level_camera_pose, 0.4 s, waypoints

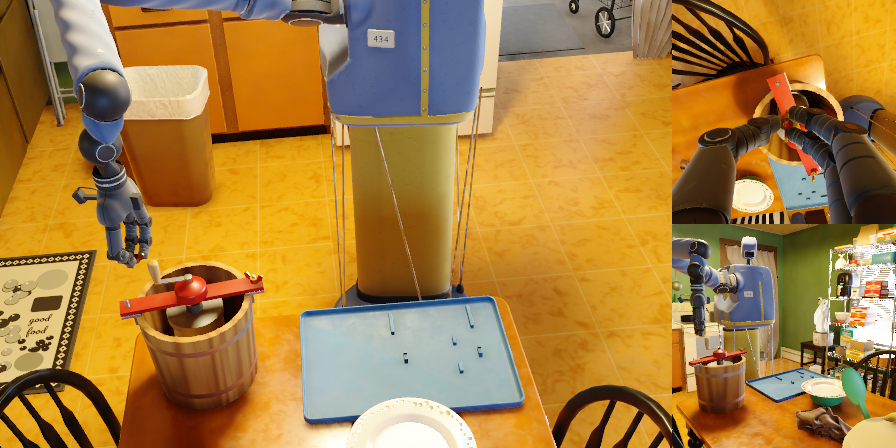R -465 1052 1230, 1 100 0, 22 0 98, 7, tips 0 -15 176, 15 14 177, -15 14 178. Base. Camera 1436, -3 63 78, 100 5 0
R384763557501600500522500598007t500500500i500500500m500500500 B500500500

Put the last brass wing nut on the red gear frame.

R377776557500600500526500597000t500507497i500496498m500494498
